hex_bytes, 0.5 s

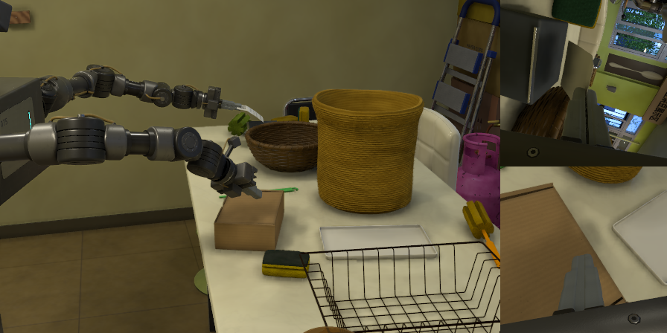R 4 665 1648, 59 64 49, 80 -38 -46, 0. L -57 651 2477, 98 20 4, 20 -98 1, 0. Base. Camera 800, -1 34 94, 100 2 0

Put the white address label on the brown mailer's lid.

800800800800800800FFE3D1A027668287CB805FFF800800800
